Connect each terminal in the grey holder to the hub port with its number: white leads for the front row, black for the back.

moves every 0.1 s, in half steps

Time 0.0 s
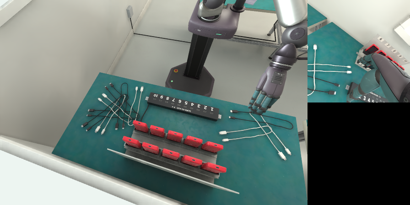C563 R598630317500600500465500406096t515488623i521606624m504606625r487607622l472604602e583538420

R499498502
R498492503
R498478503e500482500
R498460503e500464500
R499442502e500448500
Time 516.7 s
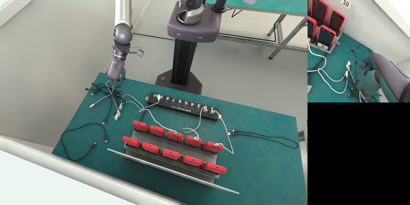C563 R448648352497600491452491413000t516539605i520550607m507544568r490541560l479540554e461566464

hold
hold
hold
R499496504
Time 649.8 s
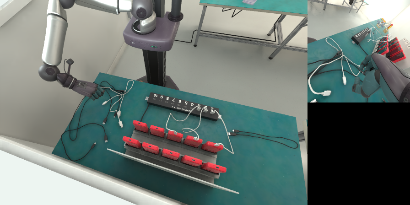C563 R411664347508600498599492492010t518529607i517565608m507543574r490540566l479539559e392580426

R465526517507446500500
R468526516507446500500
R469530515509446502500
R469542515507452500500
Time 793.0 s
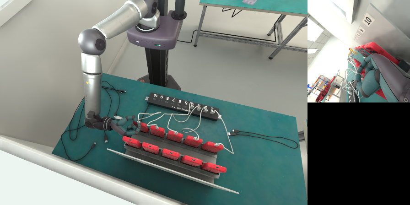C563 R475649302592494540540499408000t519537605i518556610m506545563r490543556l478541551e434590364

R502504501511510513500
R502504501504498515500
R503504502498486516500
R503504502492480514500
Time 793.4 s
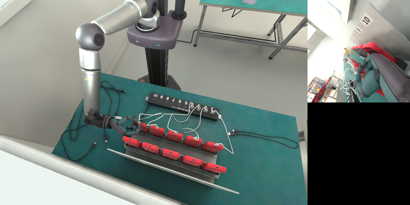C563 R475649302593499538538505407000t519537605i518556610m506545563r490543556l478541551e435586364

R502504504488480509500
R501504506485486504500
R500504507485498497500
R498504506488508493500
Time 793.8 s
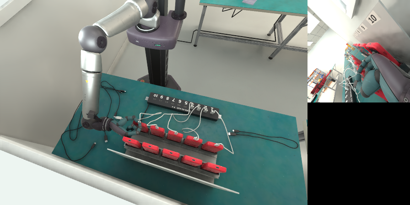C563 R475649302589505545545500411000t519537605i518556610m506545563r490543556l478541551e436588362

R498506503499512492500
R499506502509508492500
hold
hold
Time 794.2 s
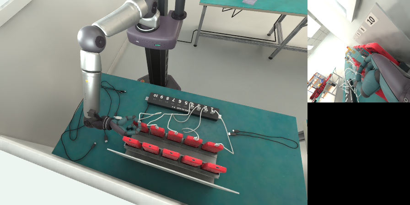C563 R475649302591500541541499409000t519537605i518556610m506545563r490543556l478541551e435588363

hold
hold
hold
R498506503499500492500
R498506503496500485500
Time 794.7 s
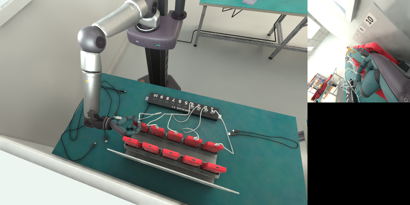C563 R475649302591499541541499409000t519537605i518556610m506545563r490543556l478541551e435589363

R499506502503492485500
R500506500509484492500
R501506498516486502500
R503506500516494509500
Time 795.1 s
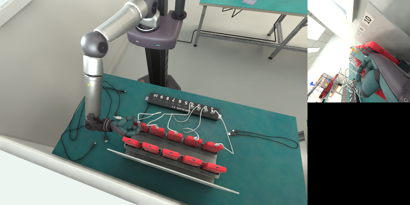C563 R475649302589493545545499411000t519537605i518556610m507545563r490543556l478541551e436594362

R502504501511508516500
R502504504506520519500e489440514
R502504504497526520500
R501504506491524518500
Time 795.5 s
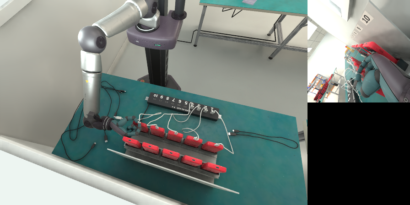C563 R475650302592498539539507408000t519537605i518556610m506545563r490543556l478541551e435587363

R501504506483510513500
R501504506481496506500
R499506504481482499500
R499506504484474491500
